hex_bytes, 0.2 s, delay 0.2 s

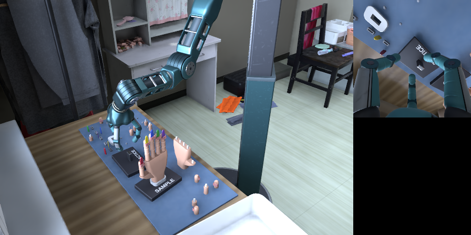R -224 695 949, 0 100 0, 75 0 -66, 60, tips 0 -38 152, 33 19 152, -33 19 152. Base. Camera 783, -2 53 85, 100 4 0

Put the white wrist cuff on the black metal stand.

8ED66184680F7FA563956800800800800800800800800800800800800
